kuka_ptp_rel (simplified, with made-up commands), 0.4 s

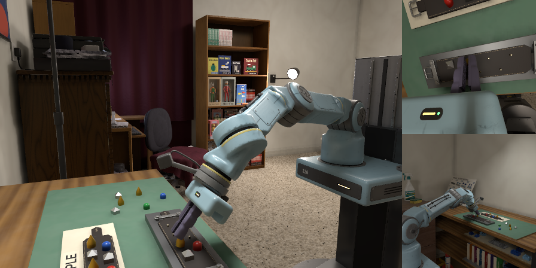R joints -19 77 40 33 -86 58 -141, 814 347 839, 62 1 -79, 0 -100 -2, 6. Torso joints 463. Base. Camera 965 822 1095, -37 -91 -17, -93 38 0

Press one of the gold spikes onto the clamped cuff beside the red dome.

PTP_REL {A1 0.11, A2 0.73, A3 -0.53, A4 0.82, A5 -0.13, A6 -1.18, A7 1.32}
GRIP(4.1)
